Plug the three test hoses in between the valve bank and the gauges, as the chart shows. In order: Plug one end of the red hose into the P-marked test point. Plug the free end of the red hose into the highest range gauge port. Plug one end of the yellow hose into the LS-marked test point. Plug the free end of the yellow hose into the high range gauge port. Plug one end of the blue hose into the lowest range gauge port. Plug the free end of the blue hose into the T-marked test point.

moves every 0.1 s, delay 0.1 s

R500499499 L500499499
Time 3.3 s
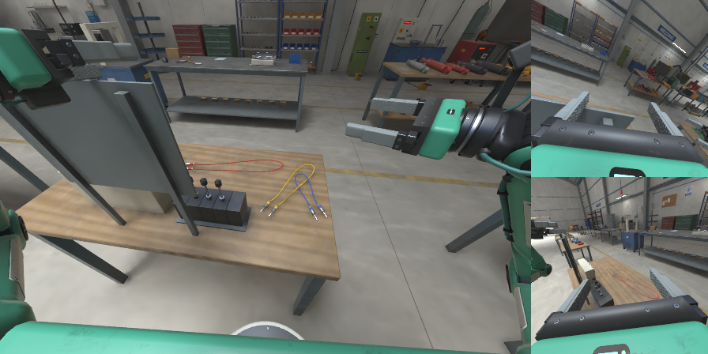C543 R544538331427514567566493575110e641601275 L436515337542511590588471462110e357583294

R500497499 L500497499
R500491499e499493500 L500491498e500493500
R500483498e500484499 L500483498e500485500
R500475498e500477501 L500475498e500477501
R500473498e499475504 L500472498e501474503
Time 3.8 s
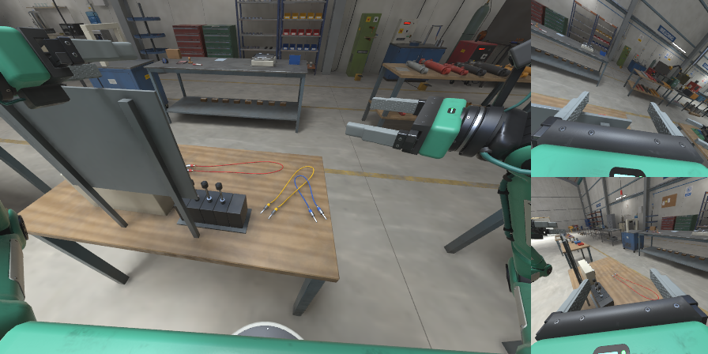C543 R544537331427514567566493575110e641600276 L436515337542511590588471462110e357583294

R500474499e499476503 L500474499e501475502
R500476499e499478501 L501476499e501478501
R500477499e500478500 L500477499e500479500
R500478498e500479500 L500477498e500480500
R500479498e500481500 L500479498e500481500
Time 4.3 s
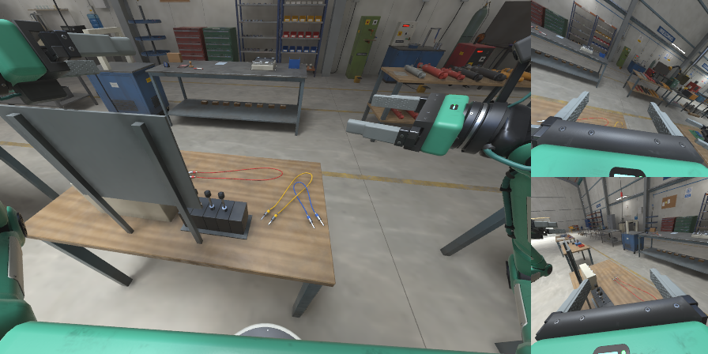C543 R544536331427514567566493575110e641599276 L436514337542511590588471462110e357581295

R500479499e499481500 L500480499e500482500
R501483499e499484496 L500484499e500486498
Re500492495 L500491499e500493497
R500497498
hold
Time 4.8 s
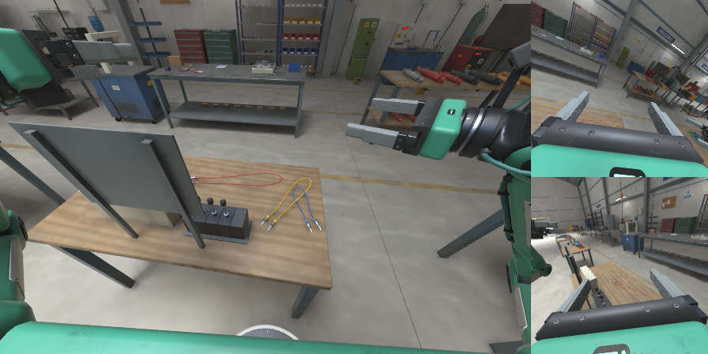C543 R544538331427514566566493575110e641601275 L436516337543511590588471462110e357583294

L500498499
hold
hold
B498498503
B494492511
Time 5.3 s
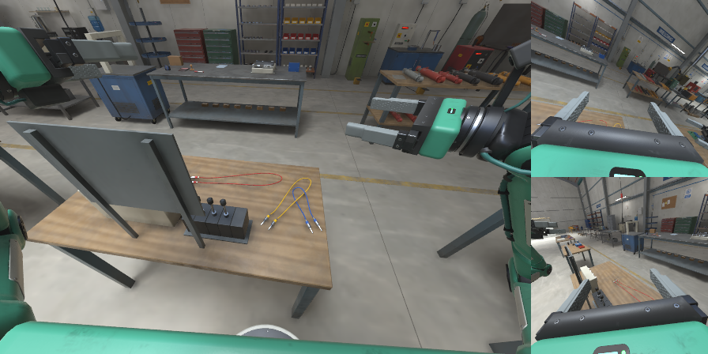C543 R544537331427514567566493575110e641600275 L436515337542511590588471462110e357583294

B489485520
B484478529
B479471538
B475465546
B471459554
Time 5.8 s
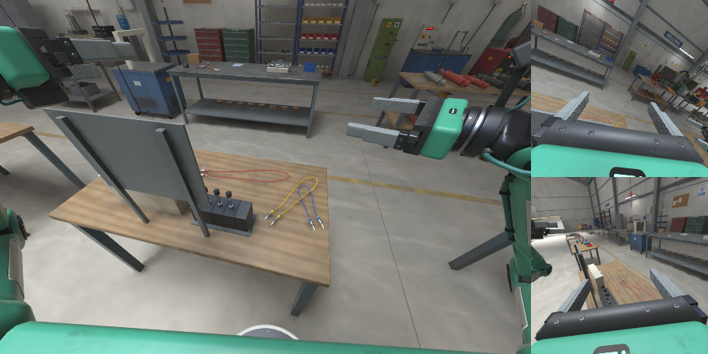C543 R544537331427514567566493575110e641600275 L437515336543511590588471462110e358583294

B468454561
B465449567
B463445571
B461442575
B460440579
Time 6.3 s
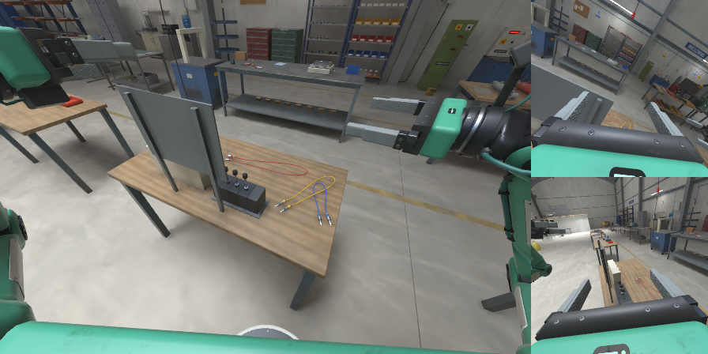C543 R544537331427514567566493575110e641600275 L437515337543511590588471462110e358583294

B459439580
B459438580
B459438580
B460440579
B462442575
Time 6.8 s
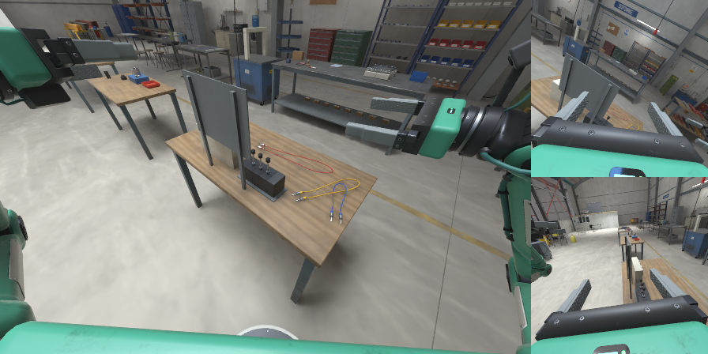C543 R544537331427514567566493575110e641600276 L436515337543511590588471462110e357583295

B463445571
B465449566
B469454560
B472459554
B475465547
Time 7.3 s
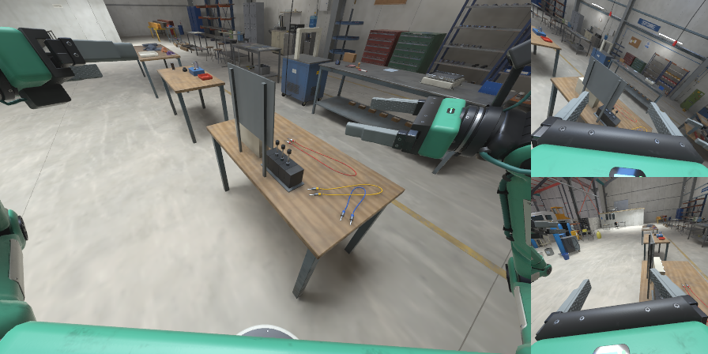C543 R544537332427513567566493575110e640600275 L436515337542511590588471462110e357583299

B479472538
B485479529
B490486520
B494492510
B498497503
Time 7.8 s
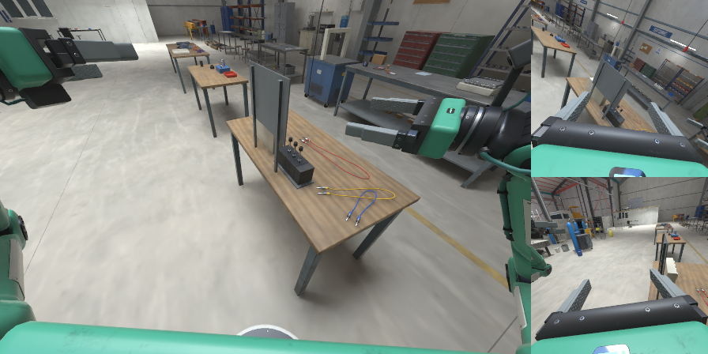C543 R544537332427514567566493575110e640600276 L436515337542511590588471462110e357583294

B500497501
B501493503
B501488505
B501485506
B500481507
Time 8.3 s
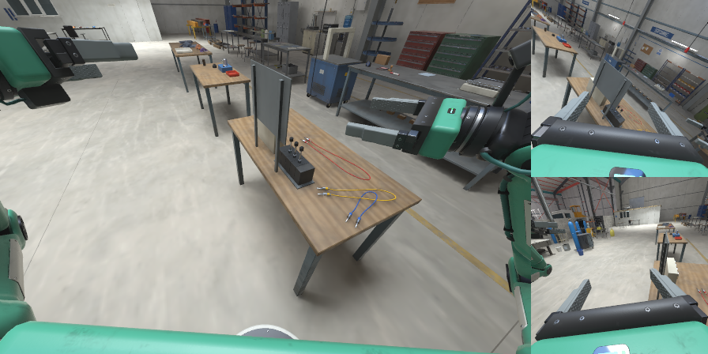C543 R544537331427514567566493575110e641600275 L436515337543511590588471462110e358583294

B500478509
B501474511
B502470512
B501466513
B501463515
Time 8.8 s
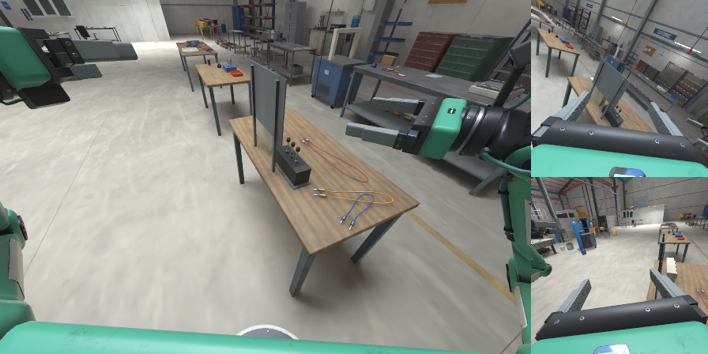C543 R544537331427514567566493575110e640600275 L436515337542511590588471462110e357583295

B502460516
B502457518
B502454519
B502450521
B503447521
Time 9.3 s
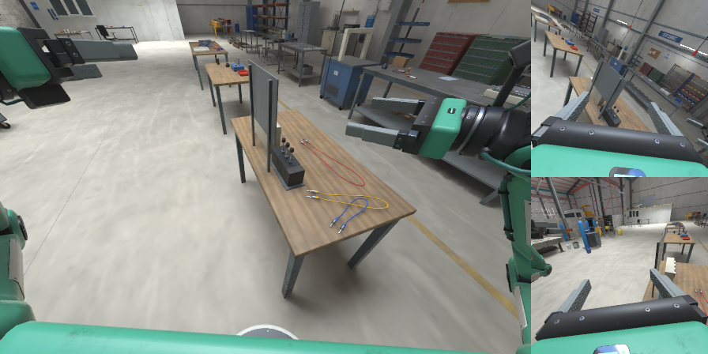C543 R544537331427514567566493575110e641600275 L436515337543511590588471462110e358583294

B503444523
B503442524
B502439525
B503437525
B503434527
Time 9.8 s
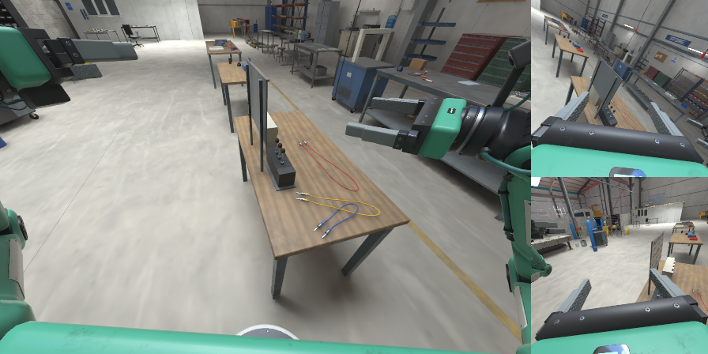C543 R544537331427514567566493575110e641600275 L436515337543511590588471462110e358583294

B504432528
B504430528
B504429529
B504427530
B504425531
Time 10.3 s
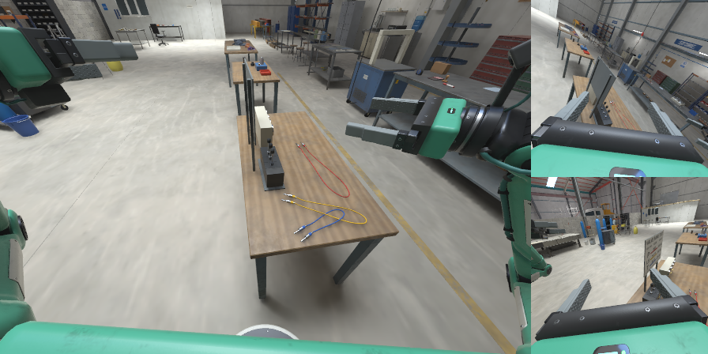C543 R544537331427514567566493575110e641600275 L436515337542511590588471462110e357583294

B504424531
B504423531
B504422532
B504421532
B504421532
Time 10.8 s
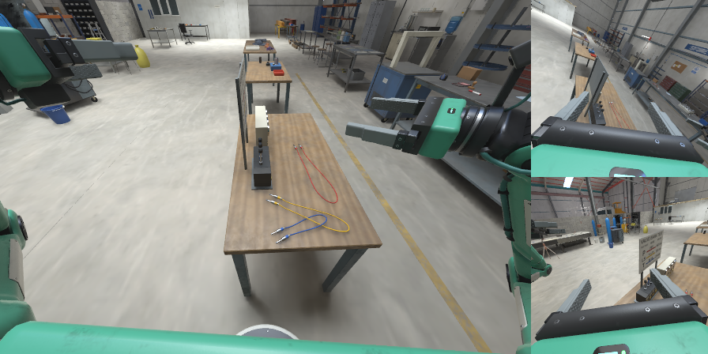C543 R544537331427514567566493575110e641600275 L436515337542511590588471462110e357583294

B505420533
B505420533
B505420533
B504420532
B504420533
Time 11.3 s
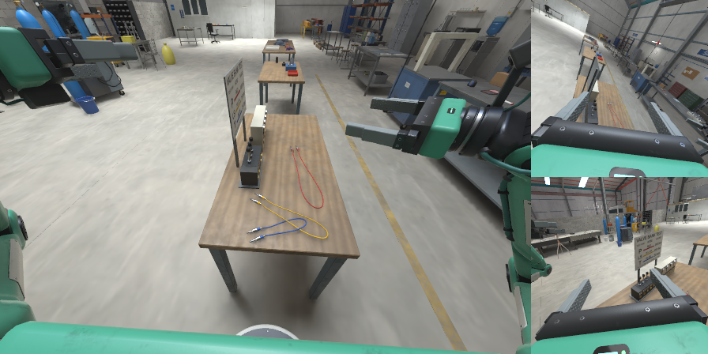C543 R544537331427514567566493575110e641600275 L436515337542511590588471462110e357583294

B504421532
B505422532
B505423531
B504423532
B504425531
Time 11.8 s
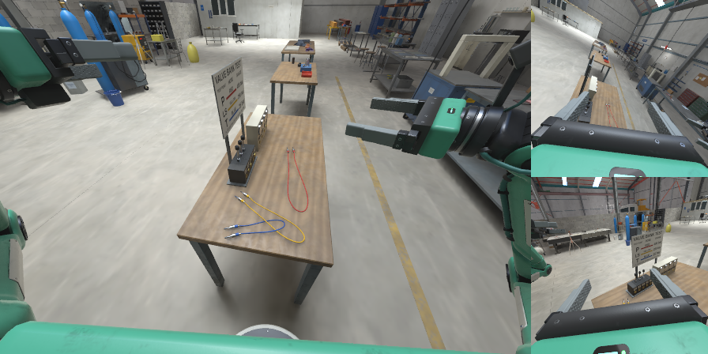C543 R544537331427514567566493575110e641600275 L436515337542511590588471462110e357583294

B504426530
B504428529
B503429529
B504432528
B504434527
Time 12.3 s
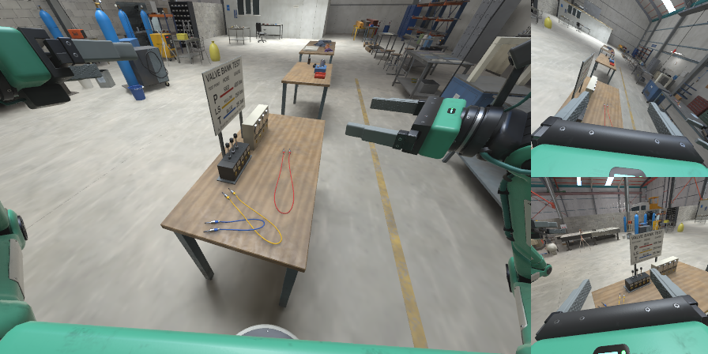C543 R544537331427514567566493575110e640600276 L436515337542511590588471462110e357583294

B503436526
B502438525
B503441524
B503443524
B503446522
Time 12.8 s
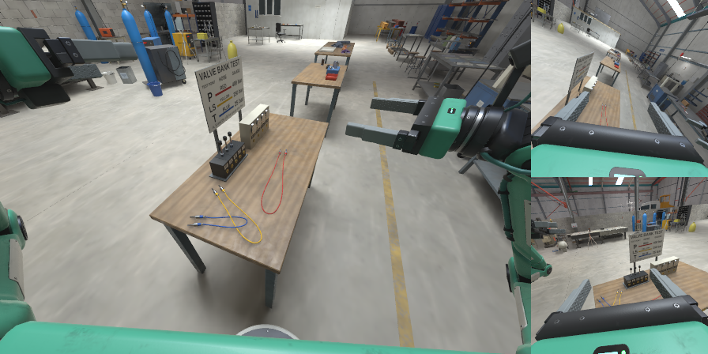C543 R544537331427513567566493575110e640600276 L436515337542511590588471462110e357583294

B502449521
B502452520
B502455518
B502458517
B502462516
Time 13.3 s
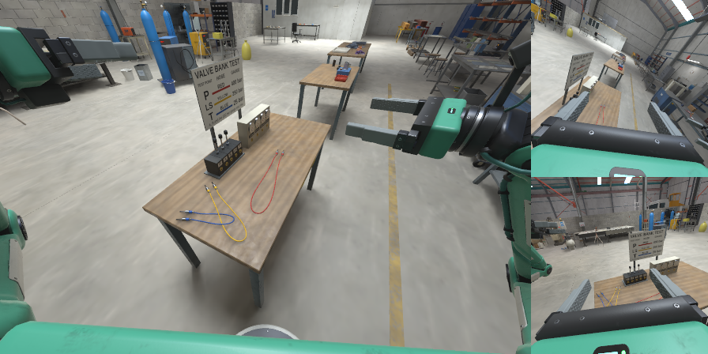C543 R544537331427514567566493575110e639600275 L436515337542511590588471462110e355583295

B501465514
B501469512
B501472511
B501476510
B501479509
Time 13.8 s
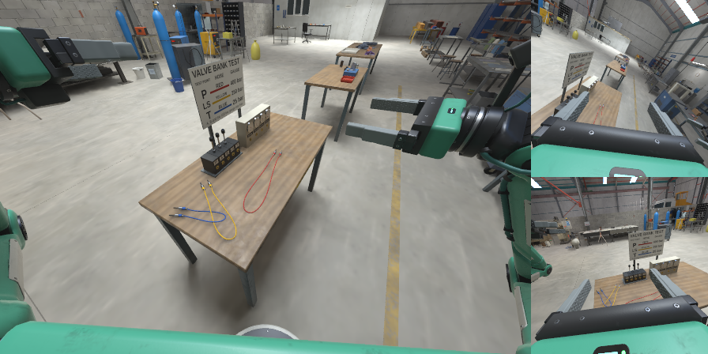C543 R544537331427514566566493575110e640600275 L436515337542511590588471462110e357583294

B501483507
B500487505
B500491504
B500495502
hold
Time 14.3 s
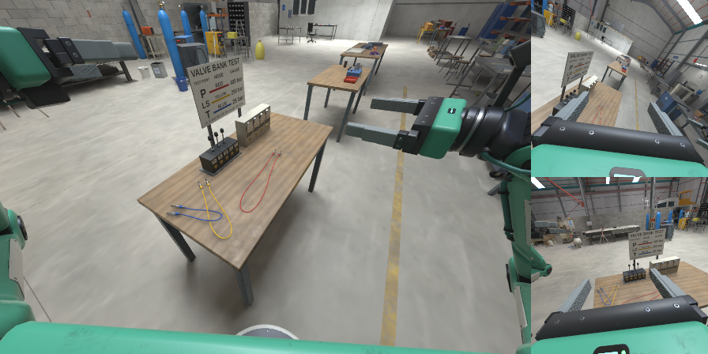C543 R544537331427513566566493575110e640600275 L436515337542511590588471462110e357583294

B502498502
B504494505
B507490507
B510487509
R503500499 B513483511
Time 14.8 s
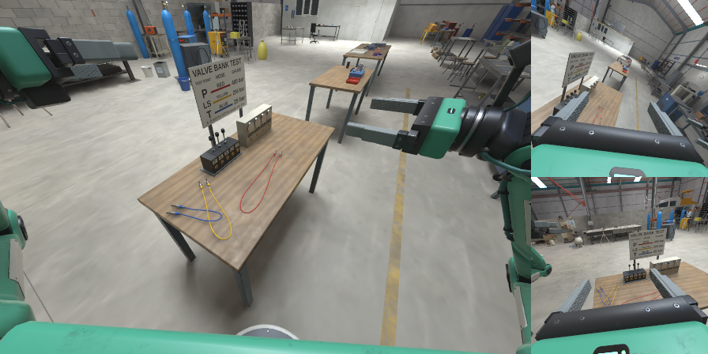C543 R544537331427514567566493575110e641600276 L436515337543511590588471462110e358583295

B515480514
B518476516
B520473519
B523470521
B525467523
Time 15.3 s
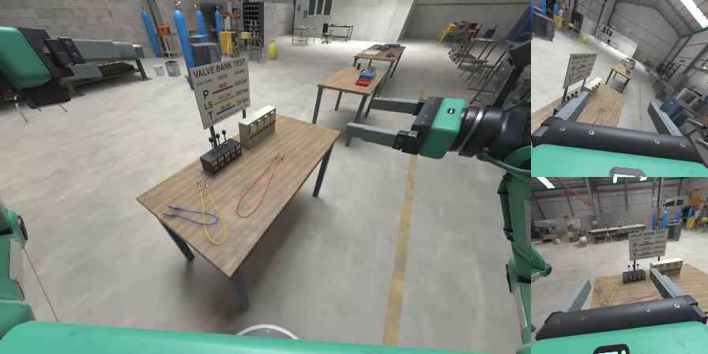C543 R544537331427514567566493575110e641600275 L436515337542511590588471462110e358583294

B528464525
B530461527
B532458529
B534455531
B536453533
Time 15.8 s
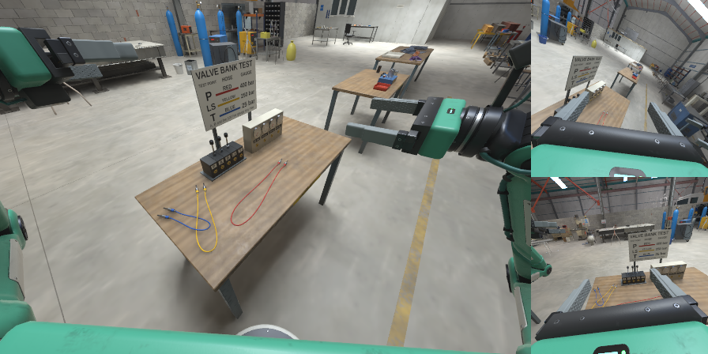C543 R544537331427514567566493575110e641600275 L436515337542511590588471462110e358583294

B538451535
B540449536
B542447537
B543445539
B544443540
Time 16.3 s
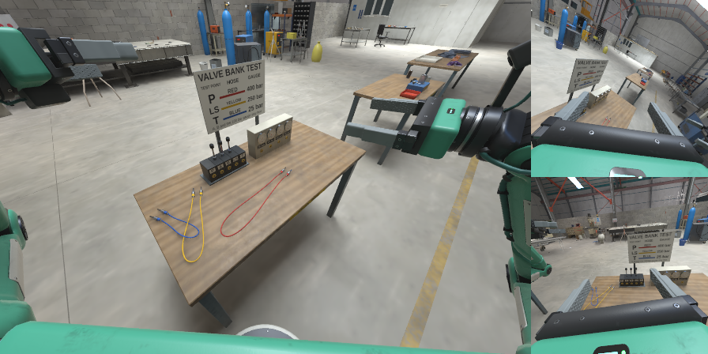C543 R544537331427514567566493575110e641600275 L436515337542511590588471462110e358583294

B545443541
B547441542
B548440543
B548439543
B548439543
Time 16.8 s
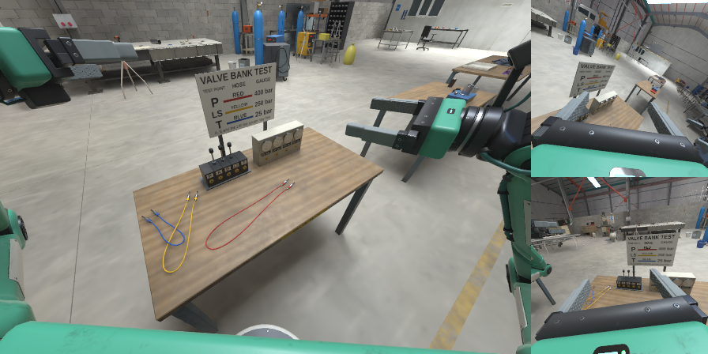C543 R544537331427514567566493575110e641600275 L436515337542511590588471462110e357583294

B549437544
B549437544
B549438544
B549438544
B549438544
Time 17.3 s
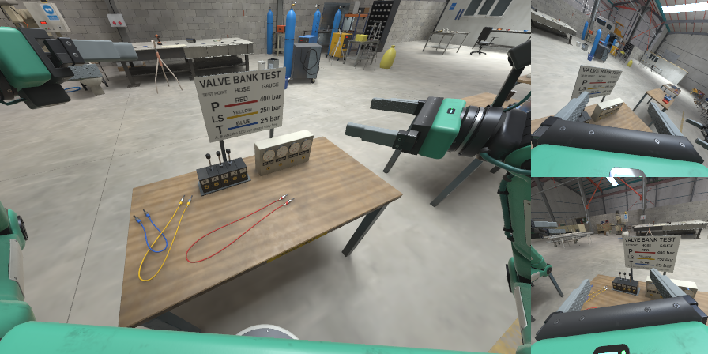C543 R544537331427514567566493575110e641600275 L436515337542511590588471462110e357583294

B549439543
B548440542
B547440542
B546441542
B545443541
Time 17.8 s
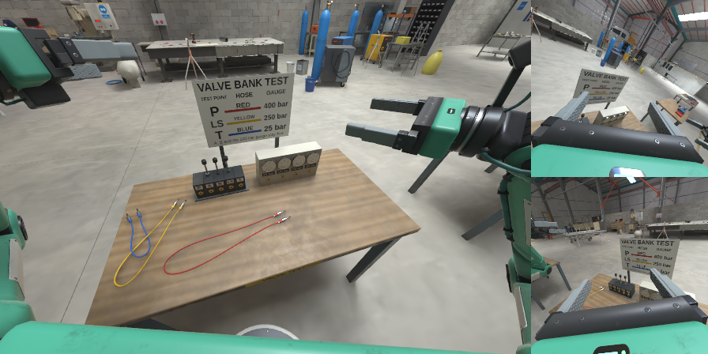C543 R544537331427514566566493575110e641600275 L436515337542511590588471462110e357583294

B543445539
B542446537
B541448536
B539450535
B537452534
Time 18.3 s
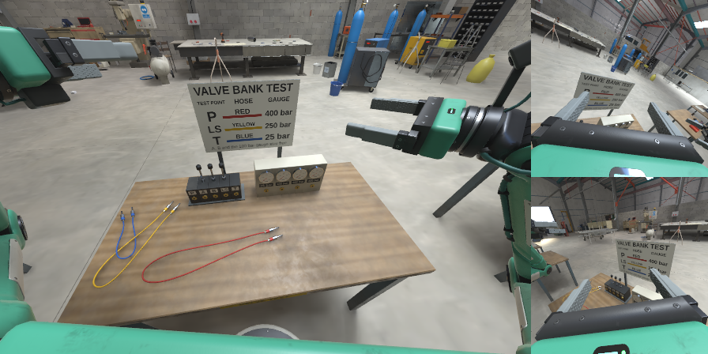C543 R544537331427514566566493575110e640600275 L436515337542511590588471462110e357583294

B535455532
B533457530
B531460528
B529462527
B526466524
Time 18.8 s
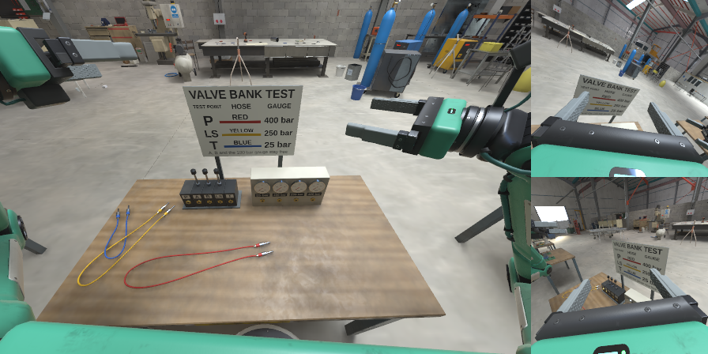C543 R544537331427514566566493575110e640600275 L436515337542511590588471462110e357583294

B524469522
B522472520
B519475518
B516478515
B513481512
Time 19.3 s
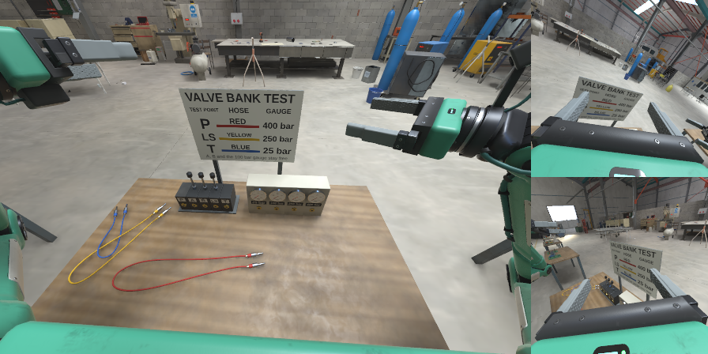C543 R544537331427514566566493575110e640600273 L436515336542511590588471462110e356583294

B511485510
B508489508
B506493505
B503496503
hold
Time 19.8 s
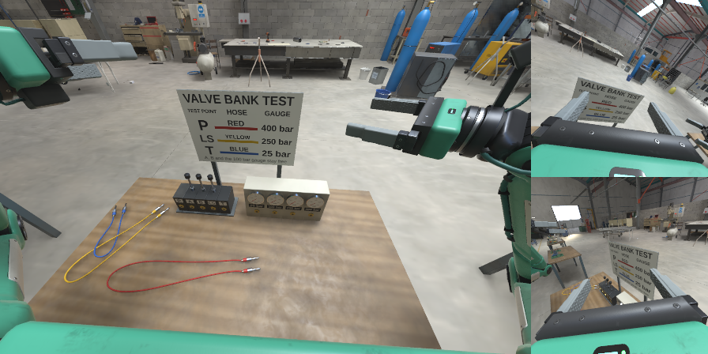C543 R544537331427514566566493575110e641600275 L436515336542511590588471462110e357583294

hold
hold
hold
hold
hold
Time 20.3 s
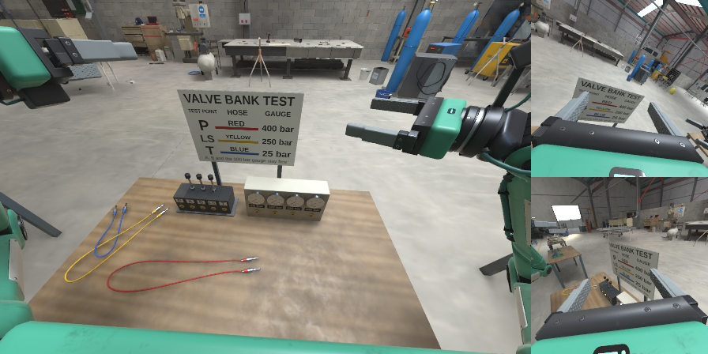C543 R544537331427514567566493575110e641600275 L436515337542511590588471462110e357583294

L501502500499500499500
L503509504495500496500
L506519510490500493500
L510531516485499489500e506513501
L514542520480498486500e506517500
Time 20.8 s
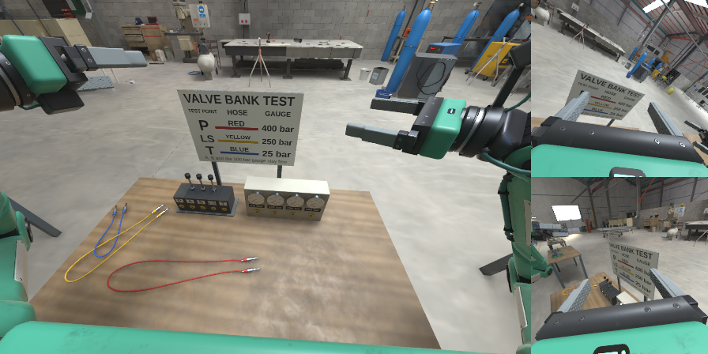C543 R544537331427514567566493575110e641600275 L439523341543518588585458467110e359587295

L517552521475496483500e507521501
L519563521471494481500e510525500
L522573519468492480500e511529498
L525582514465490479500e513532496
L527588507463488479500e515533494
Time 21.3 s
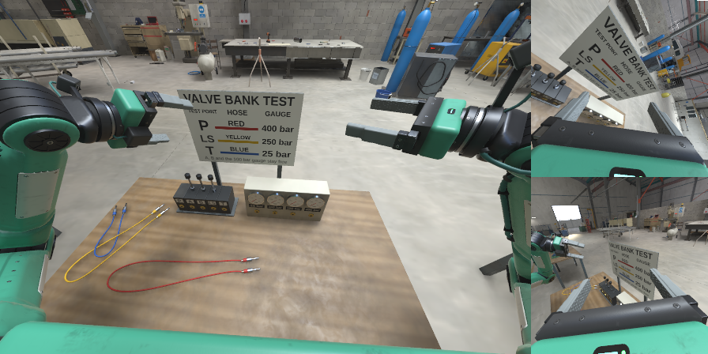C543 R544537331427514567566493575110e641600275 L448553351545544577568427502110e363596294

L528593498462485480500e515535490
L529595489461483482500e516536488
L529595480461481485500e516535486
L528591473462480488500e516533485
L527585466464480490500e516531483
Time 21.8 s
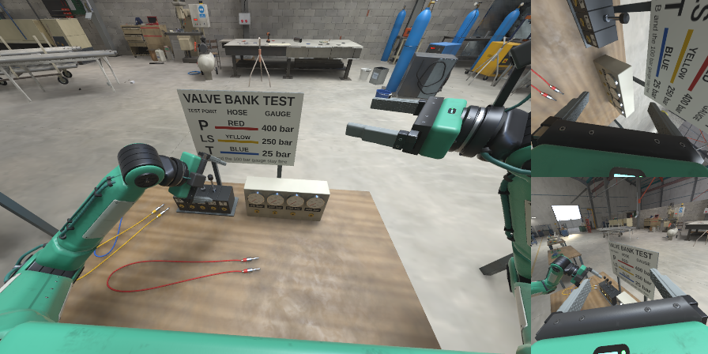C543 R544537331427514567566493575110e641600275 L464607346546576546528439574110e372618286

L525578460466480492500e515529481
L523569458469481495500e514526481
L520559458473483497500e513522483
L517549460477485499500e511518484
L513538465481488500500e509515487
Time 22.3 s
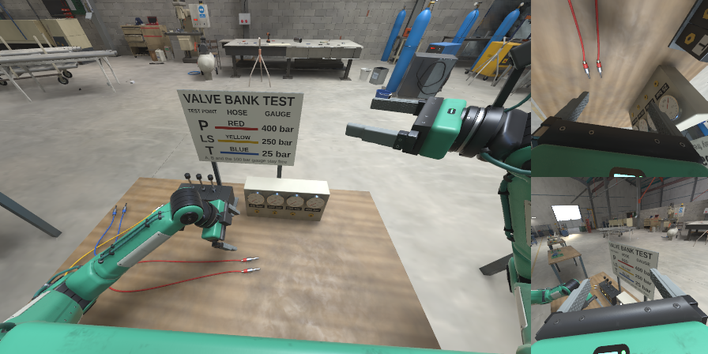C543 R544537331427514567566493575110e641600275 L476642326543589516495485599110e378631276

L509527472486491500500e508510490
L506517481491494500500e504507493
L503508490495497500500
hold
hold
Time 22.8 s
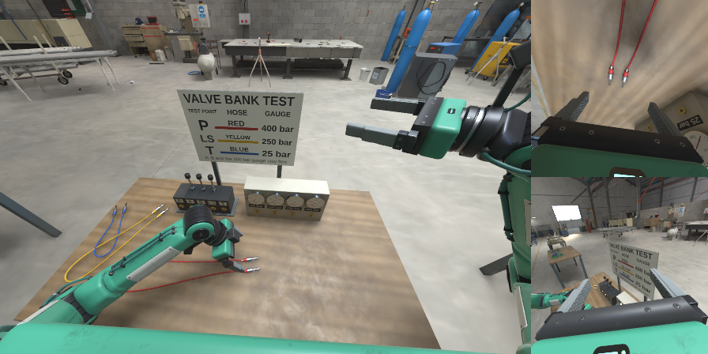C543 R544537331427514567566493575110e641600275 L479650318542591506485500599110e380635273

hold
hold
hold
L499499498
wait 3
L500506500500500500460
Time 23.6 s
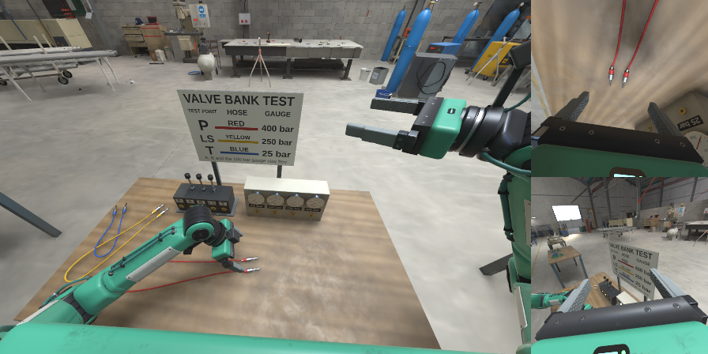C543 R544537331427514567566493575110e641600275 L479650318542591506485500599110e380634273

L500515502500500500460
L500525504500500500460
L500530505500500500460
L500527504501500500466
L500520502
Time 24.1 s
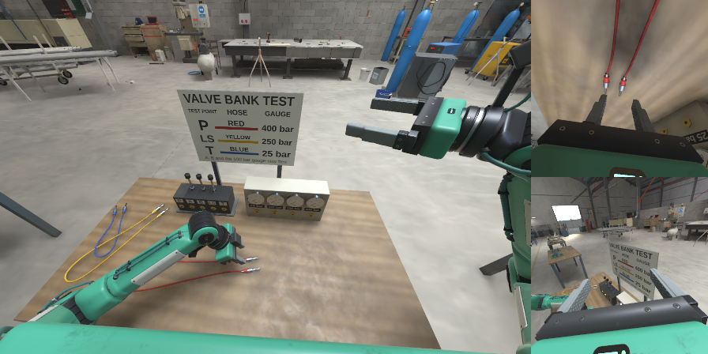C543 R544537331427514567566493575110e641600275 L479662320542591506486500599035e380636269

L500510500
L500503500500500500500
hold
hold
L504509500
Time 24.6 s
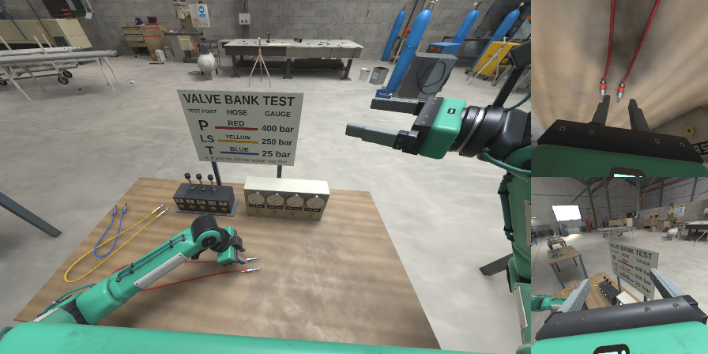C543 R544537331427514567566493575110e641600275 L479665321542591506486500599035e380637268

L508518501
L507522501
L504519501
L501513500
L500507499
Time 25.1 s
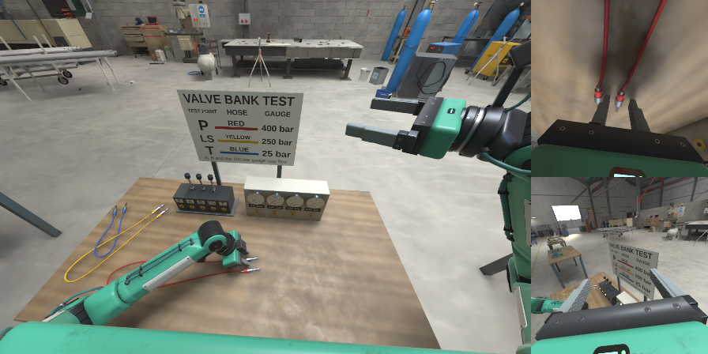C543 R544537331427514567566493575110e641600275 L482674321542591506486500599035e382639267

hold
hold
L500499499500500500466
hold
hold
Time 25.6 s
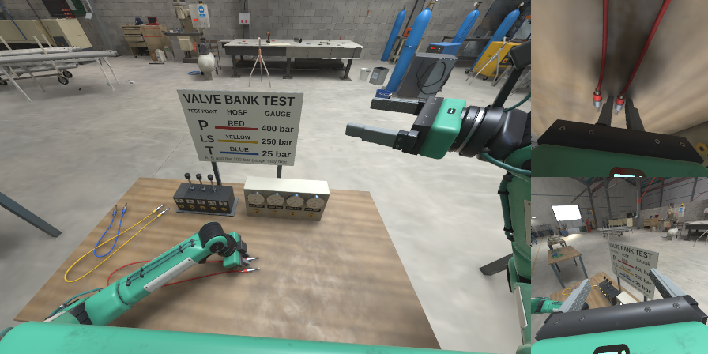C543 R544537331427514567566493575110e641600275 L482675321542591506486500599015e383639266

hold
L499497499
L498489499
L497480499
L496473499
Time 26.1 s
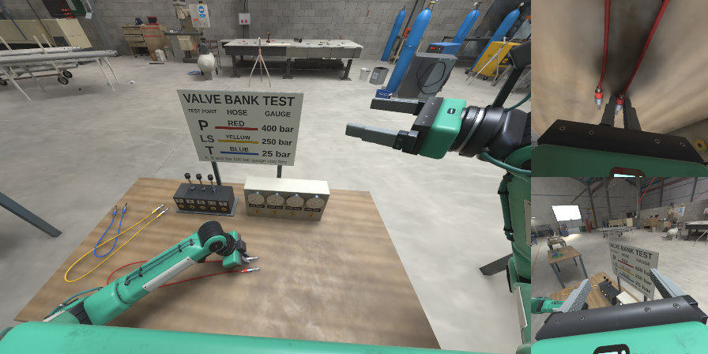C543 R544537331427514567566493575110e641600275 L481671321542591506486500599015e382638267

L496472499
L497481500
hold
hold
hold
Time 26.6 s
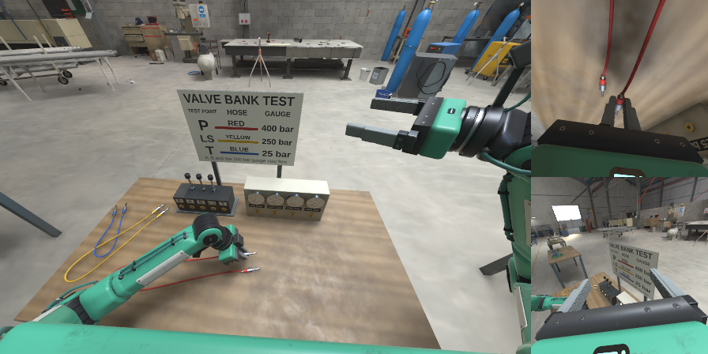C543 R544537331427514567566493575110e641600275 L480664321542591506486500599015e381637270

hold
L495494500500497500500
L489489502501493500500e496499495
L480485505501488501500
L472485508501484501500
L464489511502482501500
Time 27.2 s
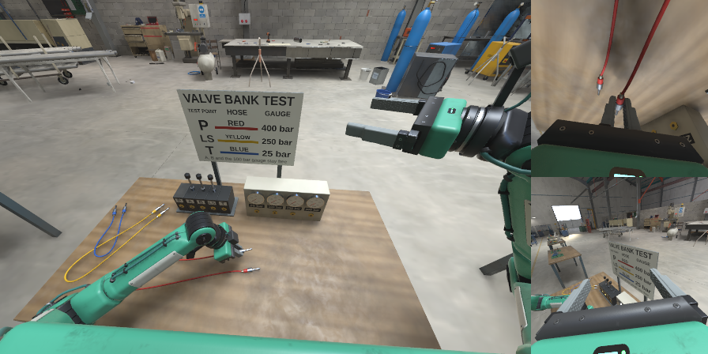C543 R544537331427514567566493575110e641600275 L473658324539591513470499596015e377635267

L460496512502481501500
L458499513502481501500
L458499513502481501500
L458499514501481501500
L458500514501481501500
